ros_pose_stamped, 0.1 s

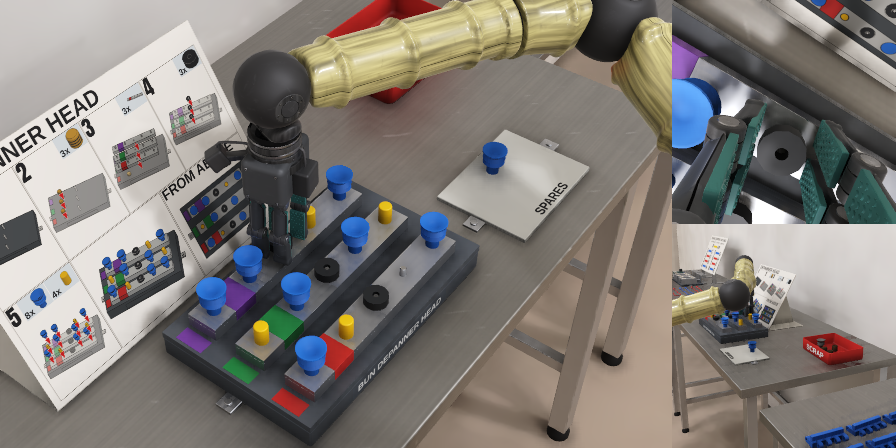R 759 -194 935, 0 0 -100, -1 -100 0, 37. Base. Camera 343 642 1871, 27 -66 -70, -93 -38 0
pose: {position: {x: 0.7595, y: -0.1940, z: 0.9353}, orientation: {x: 1.000, y: -0.005, z: 0.000, w: 0.000}}
gripper: {position: 0.0371}
base: {forward: 0.0000, left: 0.0000, turn_left: 0.000}

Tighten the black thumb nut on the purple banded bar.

pose: {position: {x: 0.7590, y: -0.1940, z: 0.9352}, orientation: {x: 0.997, y: 0.082, z: 0.000, w: 0.000}}
base: {forward: 0.0000, left: 0.0001, turn_left: 0.000}
